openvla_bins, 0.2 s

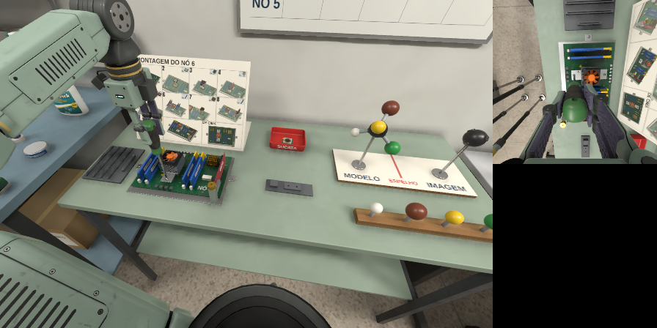R -242 -79 534, 0 70 71, 20 -70 69, 31. Base. Head 9 46. Camera 529, 0 -70 -72

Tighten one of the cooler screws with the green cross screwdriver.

128 129 130 128 82 81 46 128 128 128 128 128
